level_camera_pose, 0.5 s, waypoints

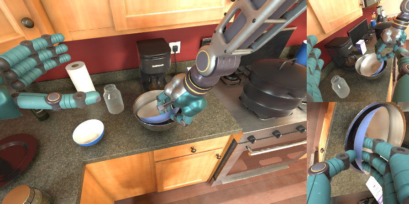R 59 482 453, -24 90 37, -50 -44 75, 3, tips 0 -18 231, 37 18 233, 0 13 232, -37 20 234. L -248 209 379, 78 7 62, 59 26 -76, 202, tips 0 120 232, 37 -117 234, 0 -117 234, -37 -117 234. Camera 644, -4 67 74, 100 5 0
R515620363476590537450456575003t500500500i500500500m500500500r500500500 L438552345578507562559526424202t500500500i500500500m500500500r500500500

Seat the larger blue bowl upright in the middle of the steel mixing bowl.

R514619364476590536450457575004t500499500i500501500m500501500r500501500
